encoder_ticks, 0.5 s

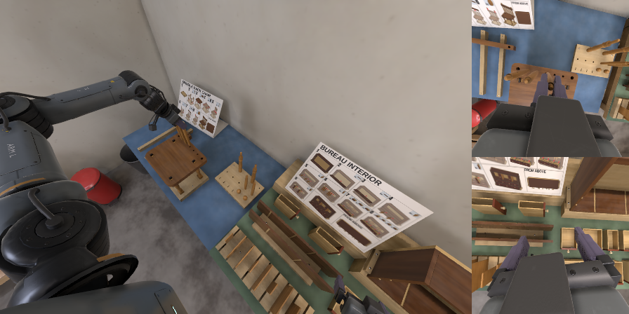R joints -18 1 3 140 -14 -86 -2, 410 -248 386, 60 -3 -80, 19 -97 18, 94. L joints 60 97 -73 92 -55 4 88, 416 645 404, 38 0 -93, 0 -100 0, 14. Torso joints 576. Base. Head 46 57. Camera 209 50 996, 38 39 -84, 72 -69 0
1843,2058,2077,3646,1893,1074,2025,94,2733,3149,1216,3094,1421,2096,3045,14,576,0,0,2048,2572,2696

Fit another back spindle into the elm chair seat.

1843,2058,2077,3646,1893,1074,2025,94,2727,3144,1211,3079,1432,2099,3037,0,576,0,0,2048,2573,2696
